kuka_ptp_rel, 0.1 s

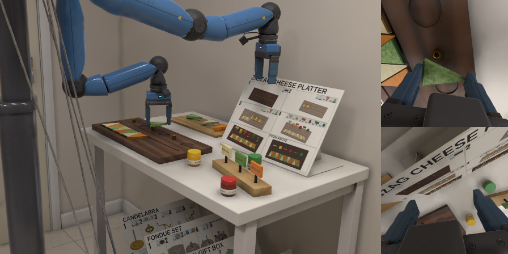R joints -15 64 40 0 -103 15, 716 -44 272, 0 0 -100, 0 -100 0, 94. L joints -1 -7 115 0 -109 87, 389 210 65, 0 1 -100, 100 -8 0, 71. Torso joints 782. Base. Camera -23 -1486 520, 30 92 -26, 95 -30 2

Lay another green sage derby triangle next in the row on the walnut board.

R: PTP_REL {A1 0.00, A2 0.09, A3 -0.21, A4 0.00, A5 0.11, A6 0.00}
L: PTP_REL {A1 -3.91, A2 -2.68, A3 2.01, A4 0.01, A5 0.65, A6 9.25}
L: GRIP(69.9)
